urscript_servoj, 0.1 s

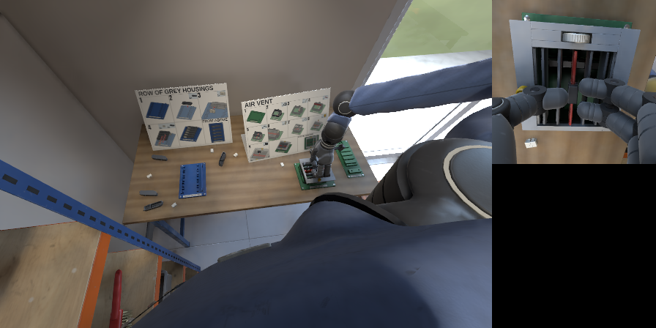R joints 82 86 -121 122 -58 -18 -39, 395 -551 903, -5 2 -100, -94 34 5, 10, tips 0 -18 159, 15 15 160, -15 15 160. Torso joints 919. Camera 115 -43 1720, 47 -24 -85, -47 -88 0
servoj([1.4377, 1.4955, -2.1127, 2.1243, -1.0095, -0.3075, -0.6843])
rq_move(238)
set_thumb([0.000, -0.018, 0.159])
set_index([0.015, 0.015, 0.160])
set_middle([-0.015, 0.015, 0.160])
set_torso([0.919])

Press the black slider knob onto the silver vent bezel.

servoj([1.4371, 1.4950, -2.1130, 2.1234, -1.0099, -0.3062, -0.6847])
rq_move(239)
